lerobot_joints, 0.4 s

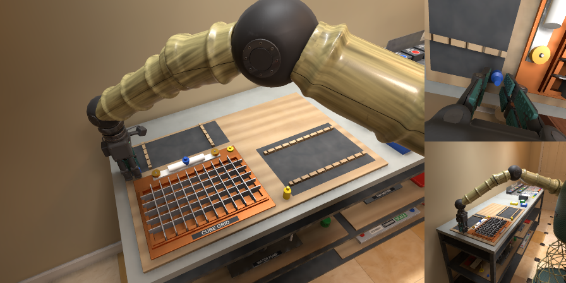R joints 115 -16 10 56 -2 -58 135, 943 68 894, 1 0 -100, -90 43 0, 30. Torso joints 618. Base. Camera 340 217 1490, 57 -47 -68, -69 -71 -9
{"j1.pos": 115.2, "j2.pos": -15.7, "j3.pos": 9.7, "j4.pos": 55.7, "j5.pos": -2.5, "j6.pos": -58.0, "j7.pos": 134.9, "grip.pos": 27, "t1.pos": 617.9, "forward.pos": 0.0, "left.pos": 0.0, "turn_left.pos": 0.0}

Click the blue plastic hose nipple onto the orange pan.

{"j1.pos": 116.3, "j2.pos": -14.9, "j3.pos": 9.6, "j4.pos": 58.2, "j5.pos": -2.4, "j6.pos": -56.8, "j7.pos": 134.2, "grip.pos": 27, "t1.pos": 617.9, "forward.pos": 0.1, "left.pos": 0.0, "turn_left.pos": 0.0}
